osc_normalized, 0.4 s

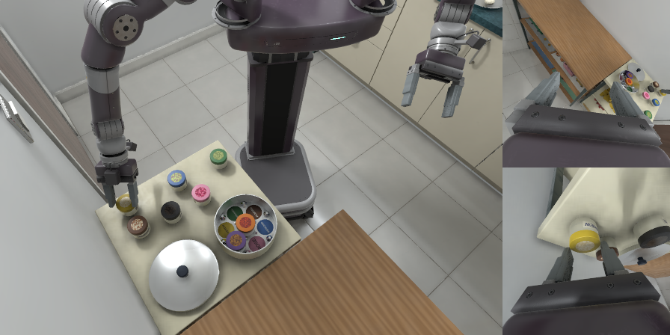R 406 -568 58, 53 -8 -84, 14 99 0, 52. L 405 215 318, 76 -37 -53, -32 -93 18, 94. Base. Camera 846 -286 889, -51 9 -86, 16 99 1

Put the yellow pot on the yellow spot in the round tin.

[0.003, 0.003, 0.071, 0.005, 0.002, 0.056, 0.10, 0.000, 0.000, 0.000, 0.000, 0.000, 0.000, -1.00, 0.000, 0.000, 0.000]
